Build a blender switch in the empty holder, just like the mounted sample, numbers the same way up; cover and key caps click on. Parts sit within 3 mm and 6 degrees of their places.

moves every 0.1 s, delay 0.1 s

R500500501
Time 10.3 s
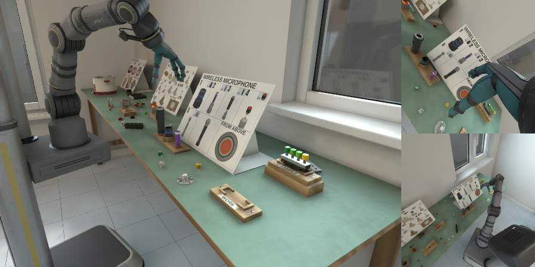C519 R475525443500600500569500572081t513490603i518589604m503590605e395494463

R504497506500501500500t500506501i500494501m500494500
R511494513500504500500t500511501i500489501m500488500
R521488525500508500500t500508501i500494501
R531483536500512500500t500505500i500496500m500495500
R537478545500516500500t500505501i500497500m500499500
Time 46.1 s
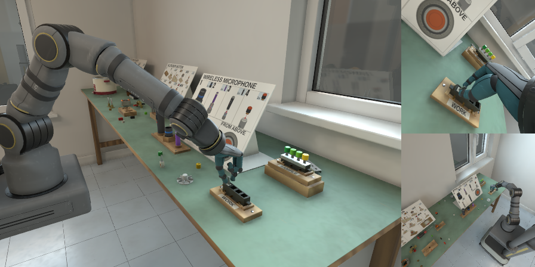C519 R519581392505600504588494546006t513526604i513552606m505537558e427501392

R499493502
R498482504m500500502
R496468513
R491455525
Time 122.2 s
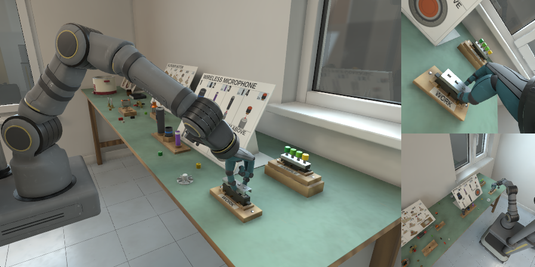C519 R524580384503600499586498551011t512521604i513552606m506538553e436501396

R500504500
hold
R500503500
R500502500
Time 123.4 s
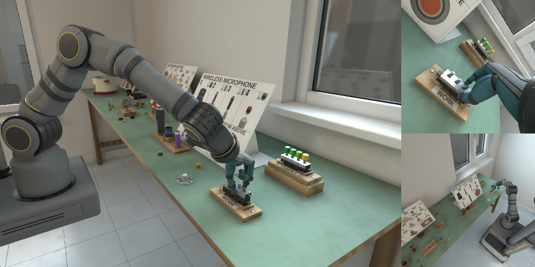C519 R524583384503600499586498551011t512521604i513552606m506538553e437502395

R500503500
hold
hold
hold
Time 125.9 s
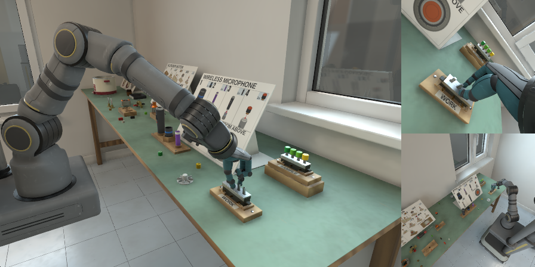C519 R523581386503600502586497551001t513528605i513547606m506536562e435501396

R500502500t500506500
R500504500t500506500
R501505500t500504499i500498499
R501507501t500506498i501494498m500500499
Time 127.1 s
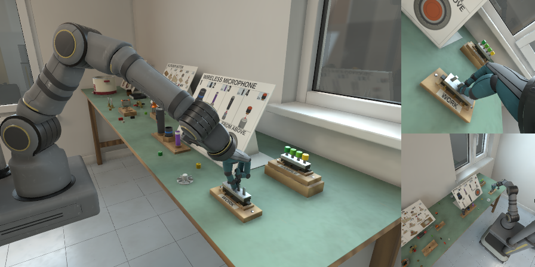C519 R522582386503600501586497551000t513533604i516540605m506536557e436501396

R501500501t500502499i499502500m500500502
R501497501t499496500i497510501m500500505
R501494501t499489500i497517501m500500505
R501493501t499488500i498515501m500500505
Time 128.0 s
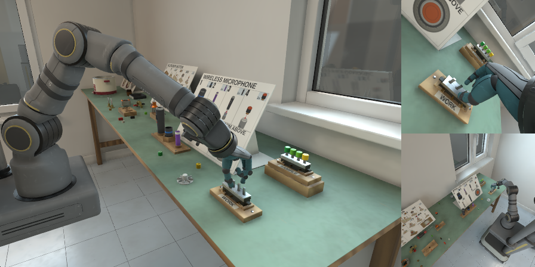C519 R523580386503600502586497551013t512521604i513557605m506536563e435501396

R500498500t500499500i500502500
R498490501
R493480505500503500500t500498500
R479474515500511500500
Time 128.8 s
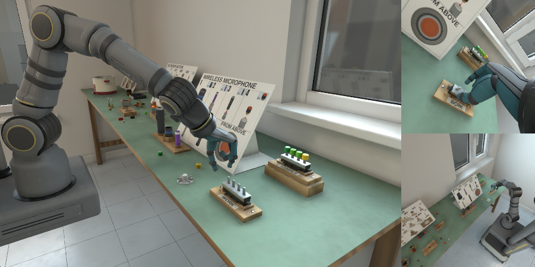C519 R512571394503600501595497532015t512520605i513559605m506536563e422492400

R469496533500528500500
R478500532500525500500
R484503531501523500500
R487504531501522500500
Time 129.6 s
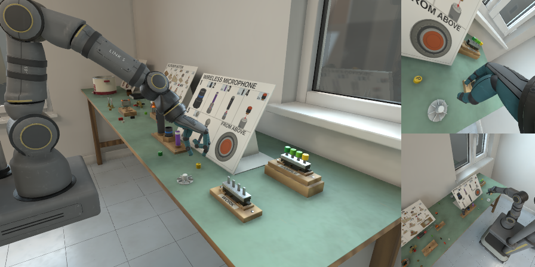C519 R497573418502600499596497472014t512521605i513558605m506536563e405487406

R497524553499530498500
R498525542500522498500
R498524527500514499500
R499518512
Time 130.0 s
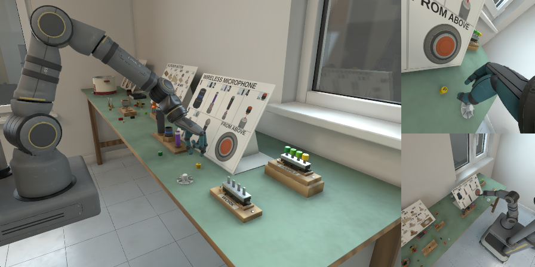C519 R496580431504600498585495448014t512521605i513558605m506536563e410490417

hold
hold
hold
hold
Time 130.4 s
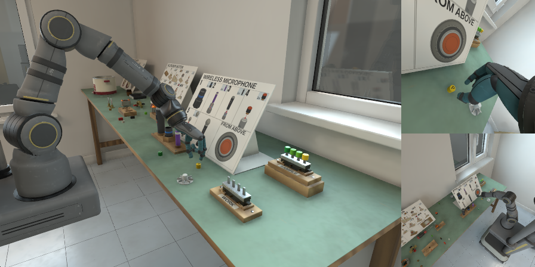C519 R496584433504600498583495445014t512521605i513558605m506536563e412492421

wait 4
R503504504500504500500
R505509508500506500500
R506515510500508500500
R505519509500507500500t500503500i500497500
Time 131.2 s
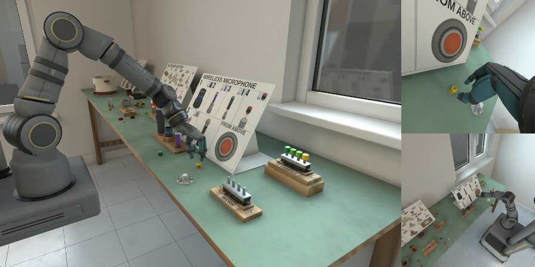C519 R497586435504600497581495441014t512521605i513558605m506536563e414494424

R503518505500505500500t500505500i500495500
R501515502i500495500
Rt500505500i500494500
Rt500505500i500494500
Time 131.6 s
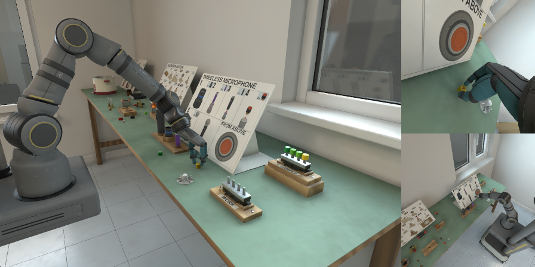C519 R498591436504600497578495437007t512525605i513553606m506536563e417497428

Rt500505500i500494500
R501501500t501502499i501496499m500500499
Rt501504499i501495498m500500498
Rm500500497
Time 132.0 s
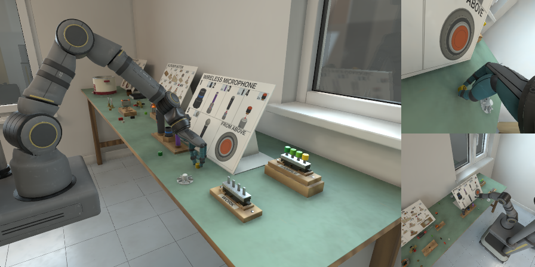C519 R498591436504600497578495437005t513526605i513551606m506536562e417497428

Rt500504499
Ri500497499m500500497
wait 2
R501488497500499500500
R503475493500497500500
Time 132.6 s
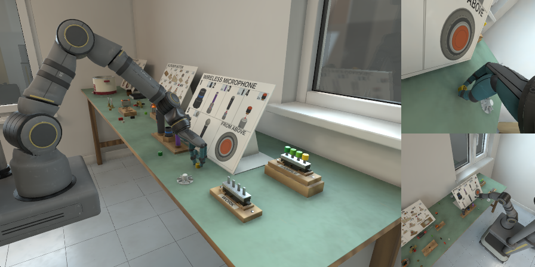C519 R498591436504600497578495438005t513526605i513551605m506536558e417497428

R511461478500489500500
R519455462500479500500
R525456449500470501500
R527459443501464501500
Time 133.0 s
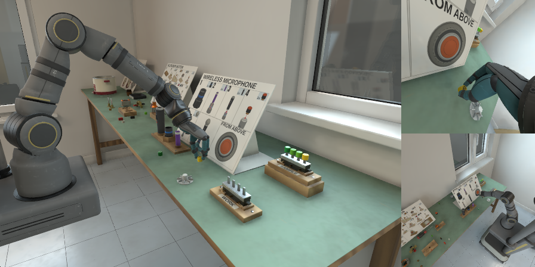C519 R500582431504600498583496445005t513526605i513551605m506536558e414493421

R527467444501463500500
R526475447500464499500
R525481451499467498500e508499466
R524486452499468498500
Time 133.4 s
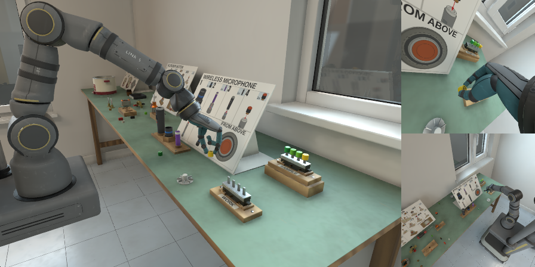C519 R509570412503600500599498485005t512526605i513551605m506536558e413489406

R525493448500468499500
R528498443501466499500
R530504441501466498500
R531510439501467498500
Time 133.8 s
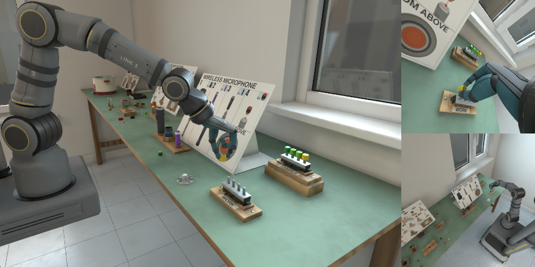C519 R517568396502600500598498519005t512526605i513551605m506536558e421492393

R526516446501473498500
R518521462501481499500
R510519479
R504513491
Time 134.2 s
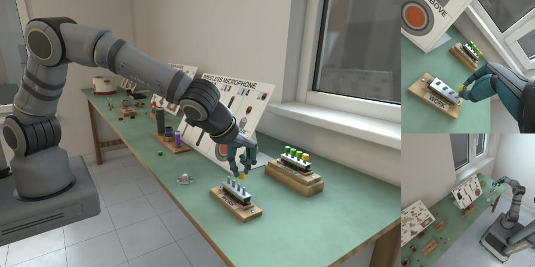C519 R525573381503600503589496546005t512526605i513551605m506536558e431501381

hold
hold
hold
hold
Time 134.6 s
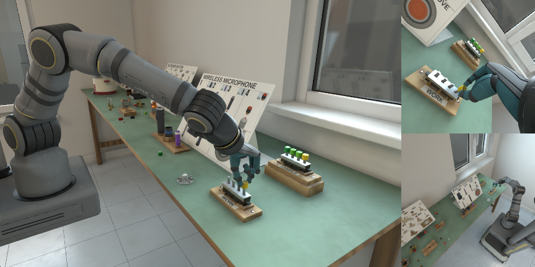C519 R526575379504600503588496548005t512526605i513551605m506536558e432502380

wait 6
R501499501499505501500
R501498501499510501500
R501499501499510501500
R501500501
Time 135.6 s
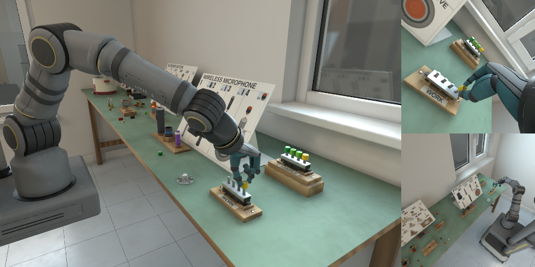C519 R526575380503600502590497543005t512526605i513551605m506536558e431501382

R500502501
R500503501
R500504500
R500504500
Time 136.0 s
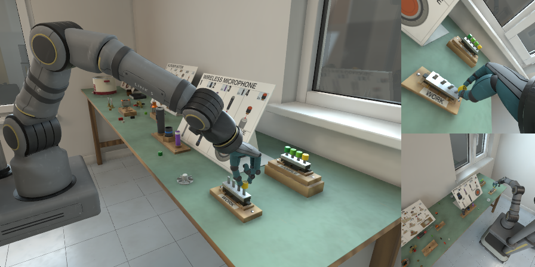C519 R526576380503600501592497539005t512526605i513551605m506536558e431501383

R500504500
R500504500
hold
R501502500
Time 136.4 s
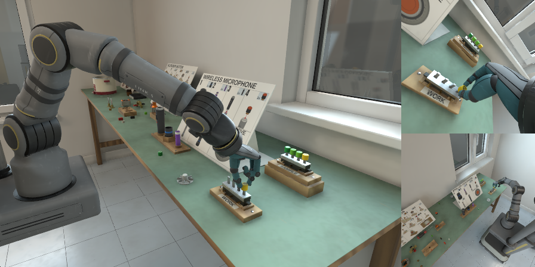C519 R526577379503600501592497539005t512526605i513551605m506536558e432501382

hold
hold
hold
Rt500502499i500498499
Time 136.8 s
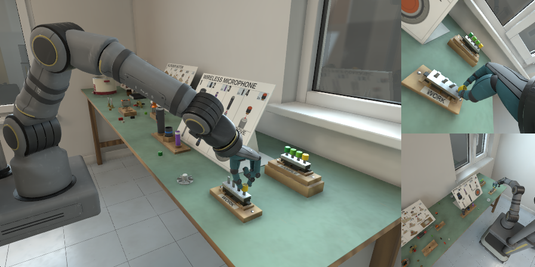C519 R526577379503600501592497539005t512526604i513552606m506536558e432501382

Rt500499500i500500501
Ri500501500
Rt500498500i500502500
Rt500498500i500502499
R500500501t500497500i500503500
Rt500497500i499504500m500500502
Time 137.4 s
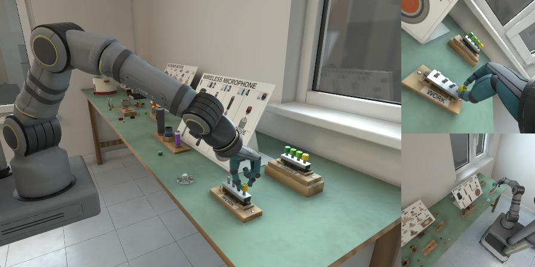C519 R526578379503600501592497539009t512524605i513554605m506536558e432501382

Ri500504500
hold
Ri500501500m499500502
R500493501
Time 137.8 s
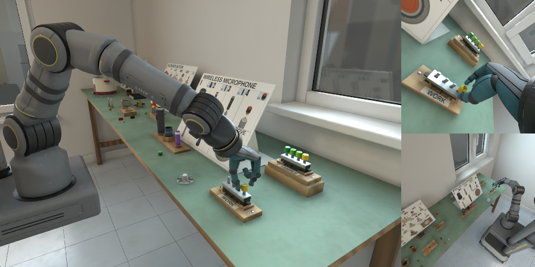C519 R526578380503600501592497539012t512522605i513557605m506536560e432501382

R498481503500499500500m500500502
R490471514500493500500
R477468531500482500500
R463473549500470500500t501499500i500501500
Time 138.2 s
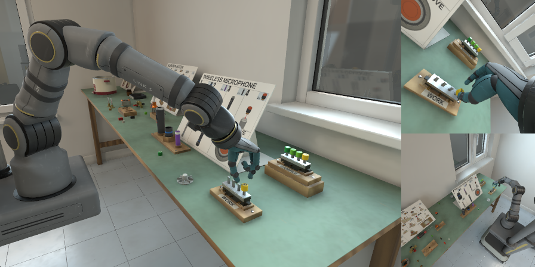C519 R525572382503600502591497542013t512522605i513557605m506536562e430500383

R454480562501459500500
R449486567501452500500
R449491568501447501500
R451495566501445501500
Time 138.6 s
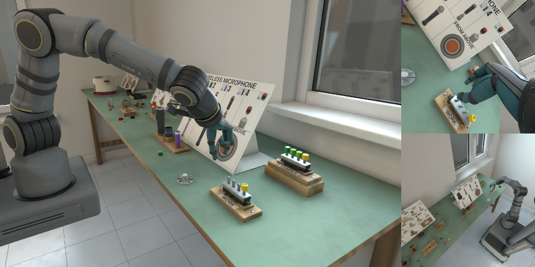C519 R511565400503600503565496576014t513521605i513558606m506536562e423494387

R453499564501444501500
R454504563501444501500
R454508562501444501500
R454512561501444501500
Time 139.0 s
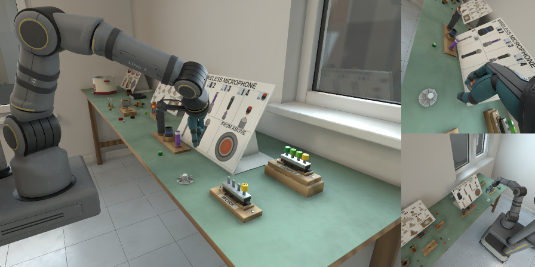C519 R496565420500600503511497599014t513521605i513558606m506536562e422493389

R454515561501444501500
R452520563501444501500
R451523566501445500500
R451526565501450500500
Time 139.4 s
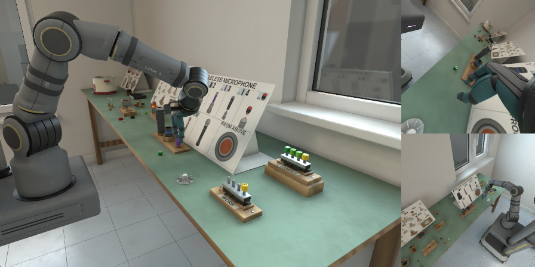C519 R479571442497600503445496584014t513521605i513558606m506536562e430497394

R454527562501457500500
R462527551501467501500
R474527535501478501500
R485522520500488500500
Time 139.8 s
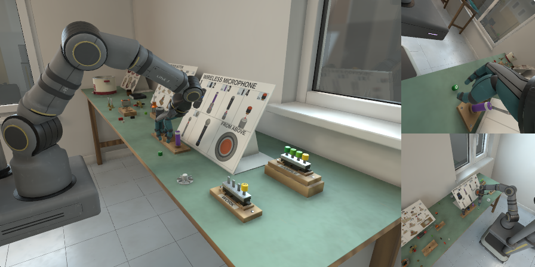C519 R466580460496600503416495554014t513521605i513558606m506536562e437502401

hold
R498506503500498500500
hold
hold
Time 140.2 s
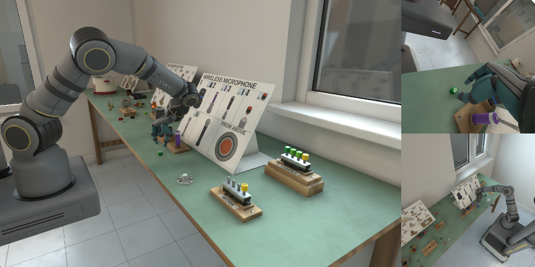C519 R464583462496600502414495550014t513521605i513558606m506536562e439504402

hold
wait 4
R498508497
R497517494500500499500t500503500i500497500
R497522494t500506500i500494500
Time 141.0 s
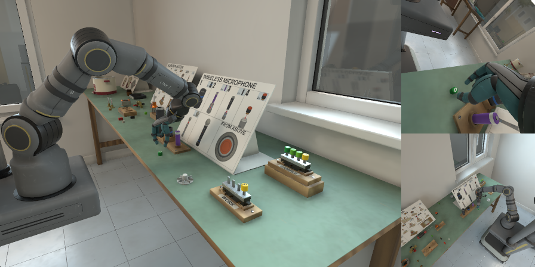C519 R464585461496600502414495550014t513521605i513558606m506536562e439504402

R498521496
R499514498t499505500i500494500
Rt500505500i501494500
Rt500503500
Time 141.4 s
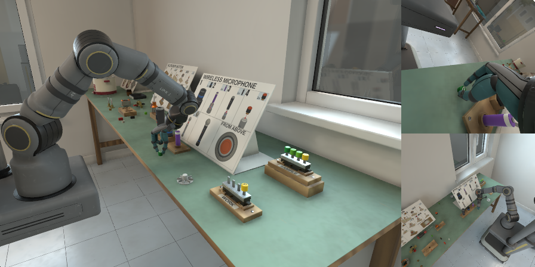C519 R463591460496600502414496550005t513526605i513552606m506536562e441505402

Rt501503498i501495498m500500499
Rt500503498m500500498
Rm500500497
Rt500504499i500497499
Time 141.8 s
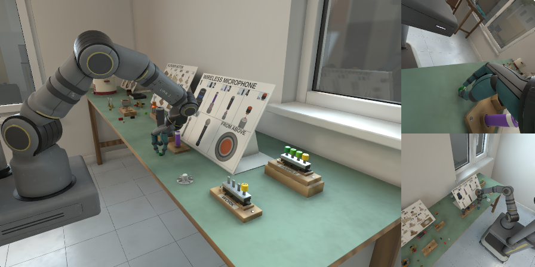C519 R463591460496600502414496550005t513526604i513551605m506536561e441505402

Rm500500498
hold
hold
R503488498500502500500t501504499m500500498
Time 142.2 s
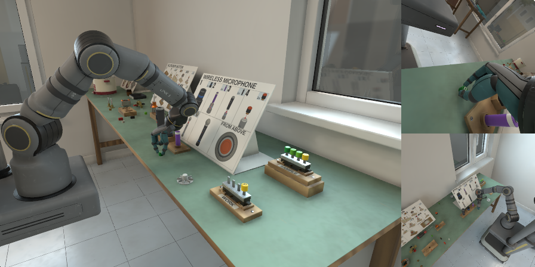C519 R463591460496600502414496550004t513527604i513551605m506536559e441505402

R508476495500506500500
R524467483500517500500
R540467471500529500500
R552471462500541500500
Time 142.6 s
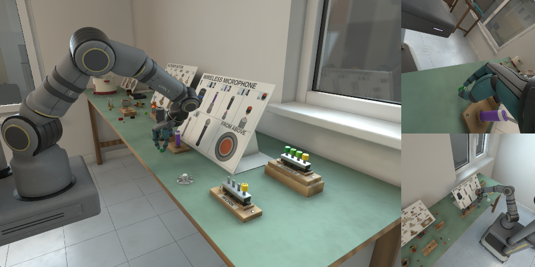C519 R467584458497600502419496558004t513527604i513551605m506537557e437502399

R556476458500549500500
R555479458500553500500
R552482458500554500500
R548485458500554500500
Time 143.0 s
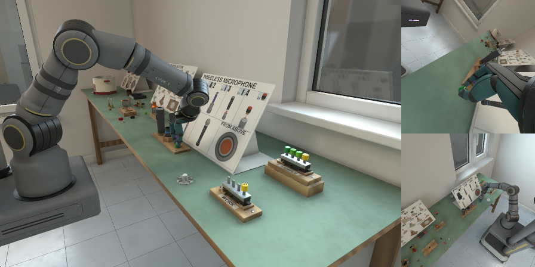C519 R484576445498600504459496591004t513527604i513551605m506537557e432499393

R544487458501554500500
R540489455500554499500
R537490453500554499500
R535492449500554500500
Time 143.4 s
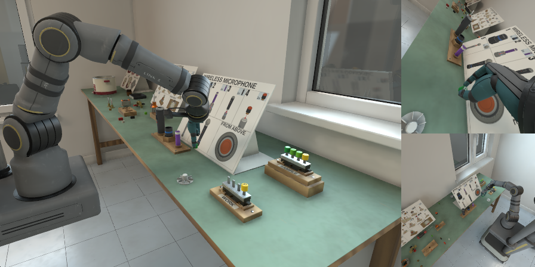C519 R498572432501600504517496599004t513527604i513551605m506537557e425495391

R533494446500554500500
R531497441500554500500
R530498436500554499500
R529501433499550499500
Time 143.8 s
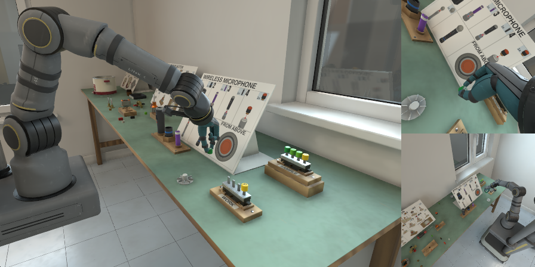C519 R509571414502600503569496572004t513527604i513551605m506537557e421492392

R527504435499544499500
R521510450499532500500
R514514468499520500500
R507513485
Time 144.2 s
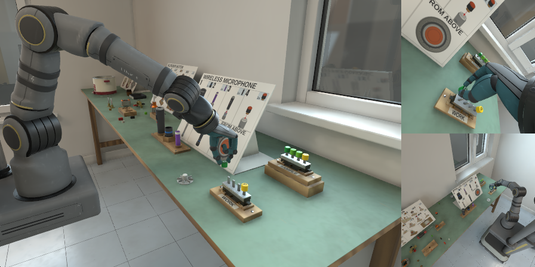C519 R517572395504600502594496534004t513527604i513551605m506537557e422493391

hold
hold
hold
hold
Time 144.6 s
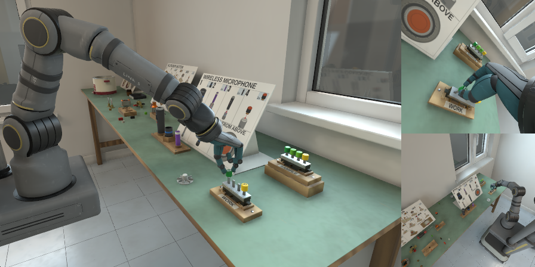C519 R518575393504600501596496529004t513527604i513551605m506537557e423493391

hold
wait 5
R500500501500495499500
R500500502499490499500
R500500502499490499500
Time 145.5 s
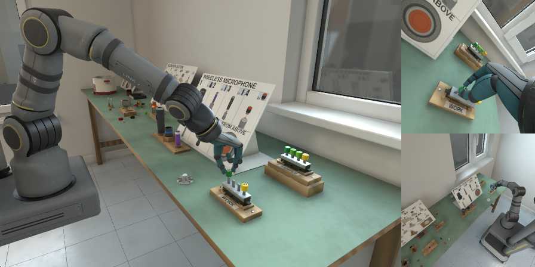C519 R518575393505600501594495533004t513527604i513551605m506537557e423494390

R501501501
R501502500
R500503500
R500504500t499503500
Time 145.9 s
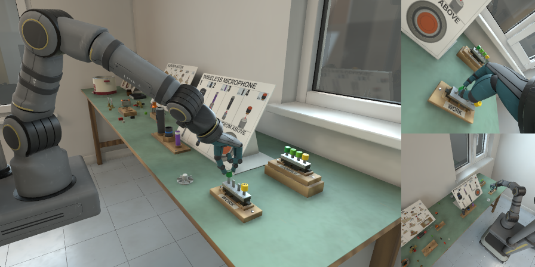C519 R518575393505600500592495538004t513527604i513551605m506537557e424494389

R500504501
R500504500
R500504500
R500503500
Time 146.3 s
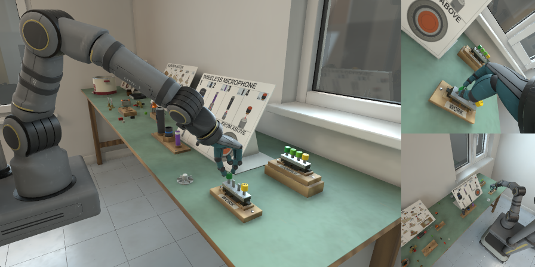C519 R518577393505600500592495538005t512526605i513551605m506537557e424494389

hold
R501501500
hold
hold
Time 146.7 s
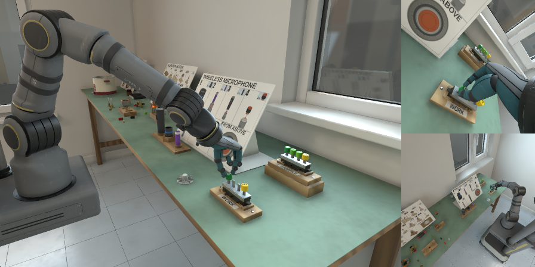C519 R518577393505600500592495538005t512526605i513551605m506537557e424495389

Rt501504499
hold
hold
Rt500502499i500498499
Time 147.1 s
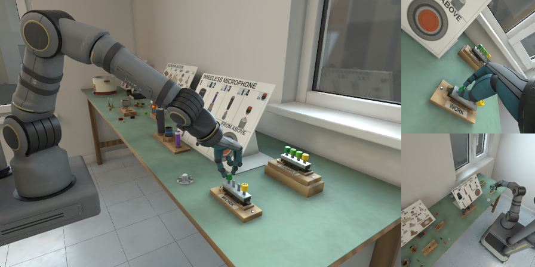C519 R518577393505600500592495538004t513527605i513551605m506537557e424495389

Rt499500500i500499500
Rt500499500i500501500
Rt500498500i500502500
Rt500497500i500503500
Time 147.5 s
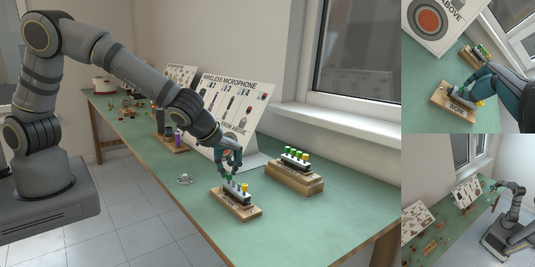C519 R518577393505600500592495538006t513526605i513552605m506536557e424495389

Rt500497500i500503500
Rt500496500i500504500m500500501
R500500501m500500502
Rt500499500m500501503
